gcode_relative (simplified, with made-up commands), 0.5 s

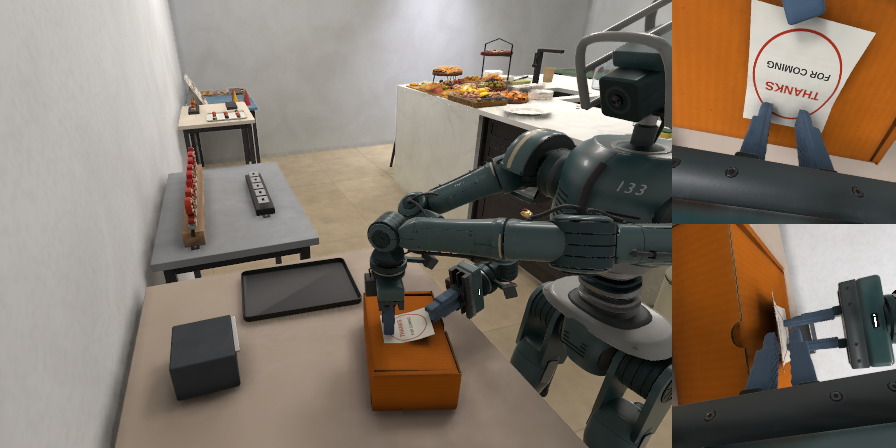R 444 -54 116, 97 15 -21, 22 -3 98, 12. L 535 -78 103, -2 1 -100, 38 92 0, 25. Base. Camera 878 512 657, -33 -84 -44, -92 38 -3

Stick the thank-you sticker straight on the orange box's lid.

T1 G91 G1 X-42.0 Y34.3 Z33.3 A0.0 B0.1 C14.1 S45.3
T2 G91 G1 X-21.6 Y9.0 Z4.8 A-0.5 B-1.1 C0.0 S25.4
